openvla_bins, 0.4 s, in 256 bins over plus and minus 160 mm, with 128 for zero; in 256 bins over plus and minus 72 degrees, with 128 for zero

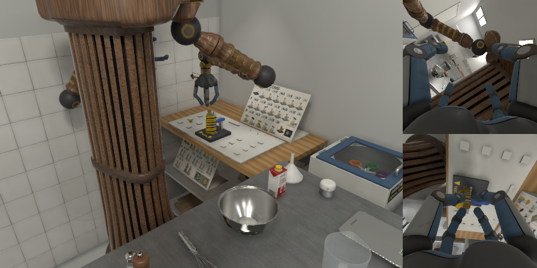R 32 -192 1861, 3 90 43, 100 -6 4, 35, tips 0 -27 179, 27 0 179, 0 28 179, -27 1 178. L -255 -428 1647, 65 2 -76, 1 -100 -1, 138, tips 0 79 179, 78 0 179, 0 -79 179, -78 0 179. Base. Camera 1714, -2 -90 -44

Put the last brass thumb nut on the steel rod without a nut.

110 130 158 127 83 107 46 128 128 128 128 128 128 128 128 128 128 128 128 128 128 128 128 128 128 180 128 128 128 128 128 128 128 128 128 128 128 128 128 128 128
